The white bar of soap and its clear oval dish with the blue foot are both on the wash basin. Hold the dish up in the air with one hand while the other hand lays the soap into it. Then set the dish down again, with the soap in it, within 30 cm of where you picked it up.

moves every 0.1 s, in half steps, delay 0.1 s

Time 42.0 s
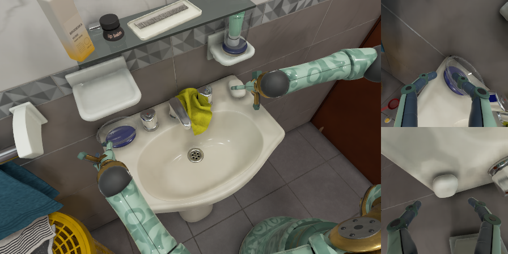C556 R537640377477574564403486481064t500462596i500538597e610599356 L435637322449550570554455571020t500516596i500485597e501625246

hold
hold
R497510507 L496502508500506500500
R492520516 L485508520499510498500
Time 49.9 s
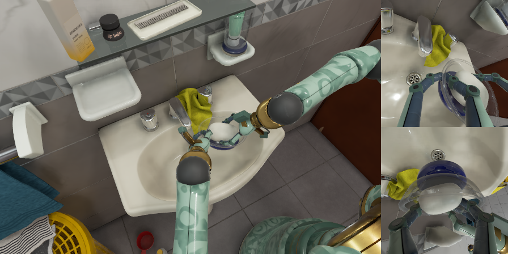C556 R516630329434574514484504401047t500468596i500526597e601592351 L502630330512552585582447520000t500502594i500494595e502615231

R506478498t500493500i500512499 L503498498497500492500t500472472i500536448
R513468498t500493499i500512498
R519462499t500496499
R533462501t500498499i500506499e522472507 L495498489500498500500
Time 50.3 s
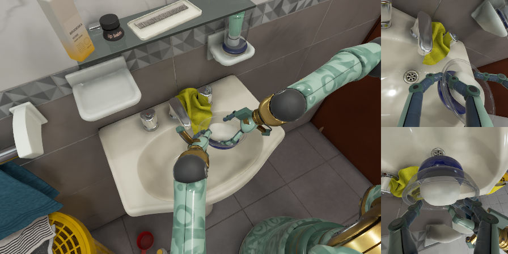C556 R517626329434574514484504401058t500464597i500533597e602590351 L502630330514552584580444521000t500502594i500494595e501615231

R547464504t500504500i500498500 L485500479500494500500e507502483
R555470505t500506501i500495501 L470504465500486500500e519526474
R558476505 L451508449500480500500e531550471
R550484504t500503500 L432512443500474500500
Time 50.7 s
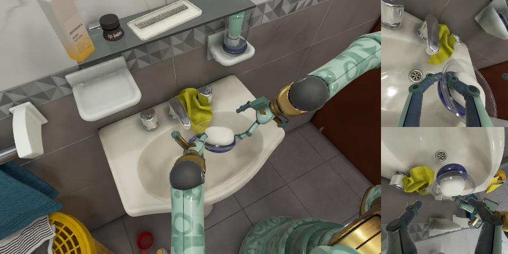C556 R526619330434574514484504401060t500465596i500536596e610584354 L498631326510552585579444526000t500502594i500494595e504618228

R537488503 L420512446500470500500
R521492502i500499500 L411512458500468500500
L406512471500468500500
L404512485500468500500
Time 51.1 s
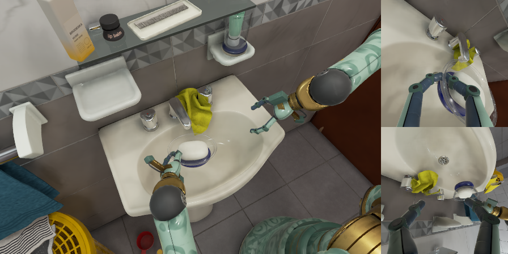C556 R534617331434574514484504401054t500468596i500533597e617582356 L480634315492553585572444542000t500502594i500494595e510626223

L402510501500468500500
L409508513500472500500e464452533
L420506518500476500500
L424506517501476502500
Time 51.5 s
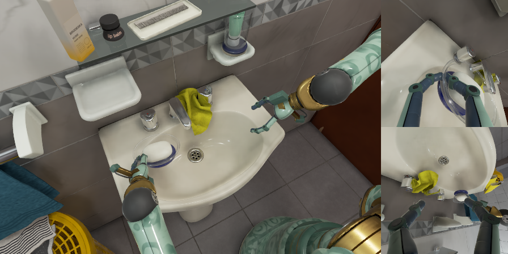C556 R534617331434574514484504401054t500468596i500533597e617582356 L456638316471553580559444558000t500502594i500494595e503618230

L428504517501478502500
L438502520500480500500
L457502519500486500500
R504498499 L475500513500492500500
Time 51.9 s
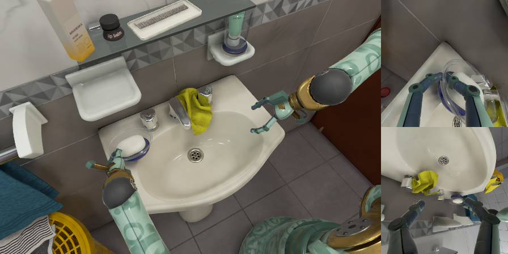C556 R534617331434574514484504401054t500468596i500533597e617582356 L441639320459552575549444567000t500502594i500494595e500622241

L491498504
L500496500
hold
hold
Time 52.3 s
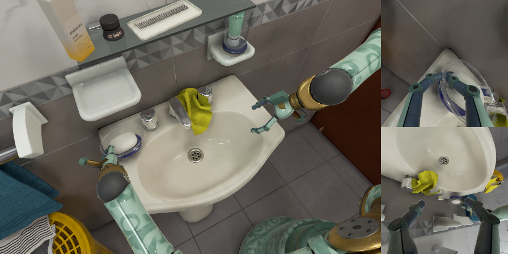C556 R534617331434574514484504401054t500468596i500533597e617582356 L438640321457553573548444568000t500502594i500494595e500623244

L501506502500498503500
L499516508498498504500
L499518508497500502500
L501516504497500502500
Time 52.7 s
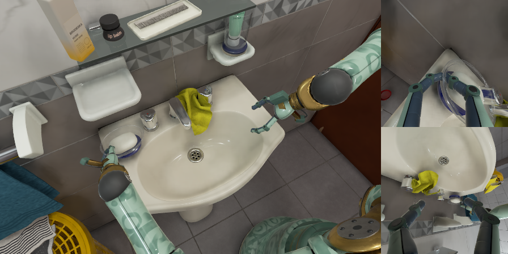C556 R534617331434574514484504401054t500468596i500533597e617582356 L437642322456553572548446569000t500502594i500494595e500624246

L501512502
L503510500
L504504499
hold
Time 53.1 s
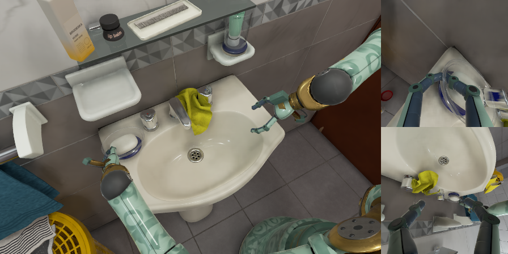C556 R534617331434574514484504401054t500468596i500533597e617582356 L437645323455553572549447570000t500502594i500494595e501625247

L503498498
hold
Lt500477481i500534462
Lt500491495i500518489
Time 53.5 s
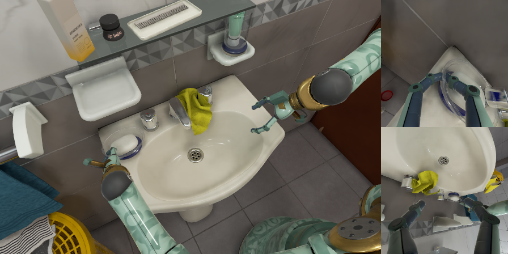C556 R534617331434574514484504401054t500468596i500533597e617582356 L437646323455553572549447570000t500502594i500494595e501626247

Lt500501500i500499500
Lt500502500i500497501
Lt500503499i500495500
hold
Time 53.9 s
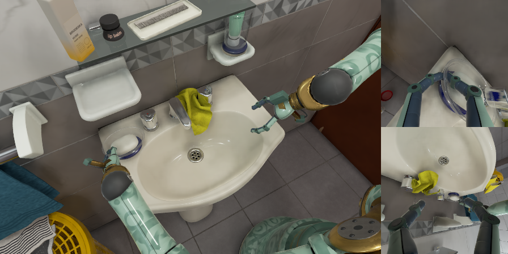C556 R534617331434574514484504401054t500468596i500533597e617582356 L437646323455553572549447569003t500506595i500492596e501626247

hold
Lt500504501i500498501
Lt500505501i500498501
Lt500505501i500498501
L503496498t500503501
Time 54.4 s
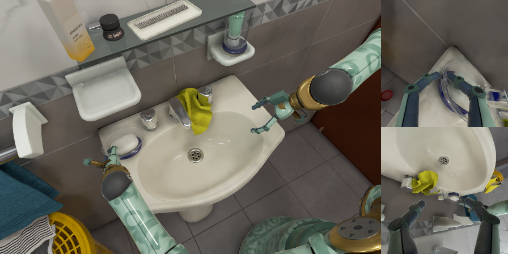C556 R534617331434574514484504401054t500468596i500533597e617582356 L437646323455553572548447569011t500510595i500489596e501626247

L501486492
L500474486t500501501
L504468475i500499500
L511468467
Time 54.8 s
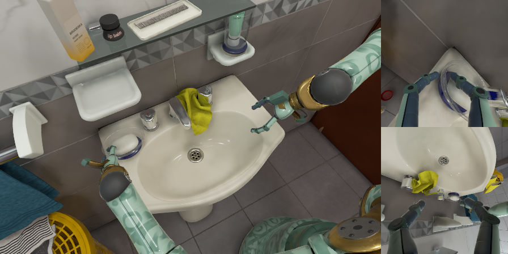C556 R534617331434574514484504401054t500468596i500533597e617582356 L436642321455553572549447569015t500513596i500488596e500623244

L516474467
L520480469
L522484469e501456457
L520484463e497414458
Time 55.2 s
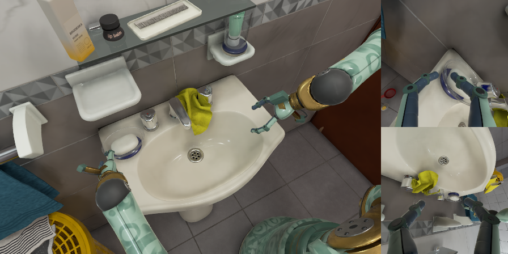C556 R534617331434574514484504401054t500468596i500533597e617582356 L439638315455553572549447569016t500514597i500487596e500618237

L525484473500502500500e494362475
L530484474e504360492
L528482463500498500500
L523478457
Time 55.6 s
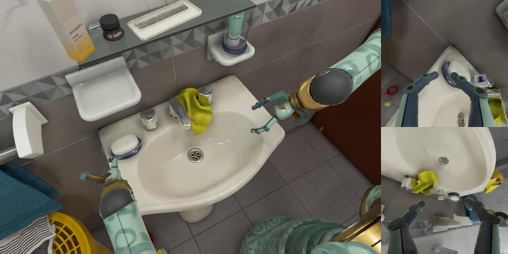C556 R534617331434574514484504401054t500468596i500533597e617582356 L444635308456553572549447569016t500514597i500487596e502588230

L520486463
L516490474
hold
L505496497
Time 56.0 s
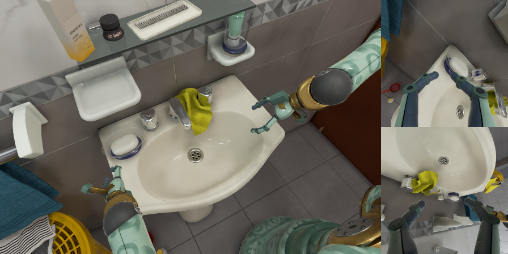C556 R534617331434574514484504401054t500468596i500533597e617582356 L447632302455553572548447569016t500514597i500487596e504584226

hold
L503498498
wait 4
L502498499
hold
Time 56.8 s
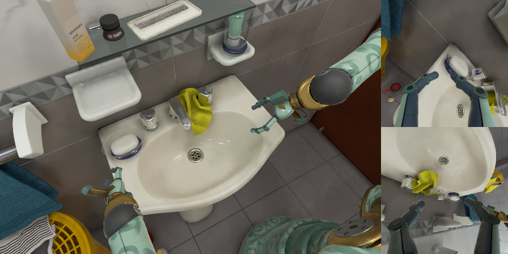C556 R534617331434574514484504401054t500468596i500533597e617582356 L447632302455553572548447569016t500514597i500487596e504584226

L503498500
hold
hold
hold
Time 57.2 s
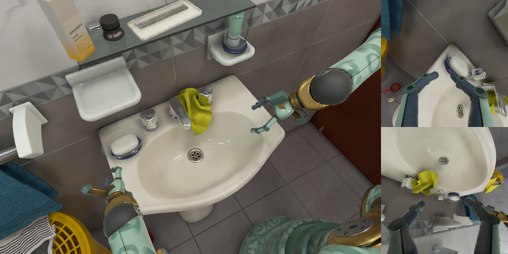C556 R534617331434574514484504401054t500468596i500533597e617582356 L447632302455553572548447569016t500514597i500487596e504584226

hold
hold
hold
hold
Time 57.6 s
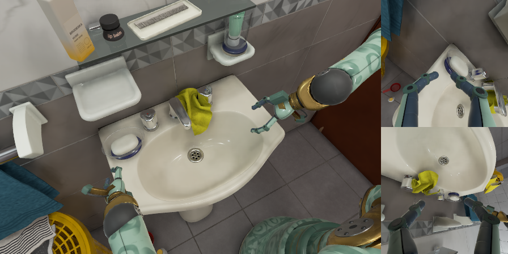C556 R534617331434574514484504401054t500468596i500533597e617582356 L447632302455553572549447569016t500514597i500487596e504584226

hold
hold
hold
hold
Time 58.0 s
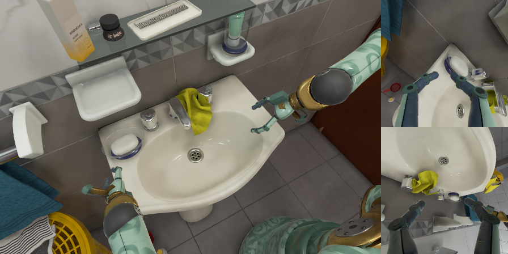C556 R534617331434574514484504401054t500468596i500533597e617582356 L447632302455553572549447569016t500514597i500487596e504584226

done
